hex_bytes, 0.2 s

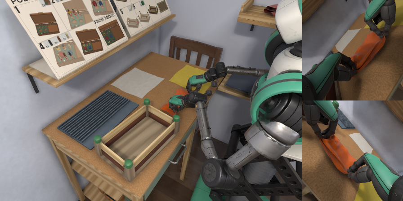R 234 756 950, -11 99 8, -95 -13 27, 0, tips 15 38 125, 24 48 125, 6 50 126, -10 43 56, -22 42 51. L 134 757 804, -12 99 9, 55 14 -82, 0, tips 17 -46 123, 23 -59 124, 6 -52 125, -10 -43 56, -22 -42 51. Base. Camera 1585, 0 65 76, 100 0 0

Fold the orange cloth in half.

8157C0806800800800FFF80080080080080080080080080080080080080080080081A83E807800800800FFF800800800800800800800800800800800800800800800800800800
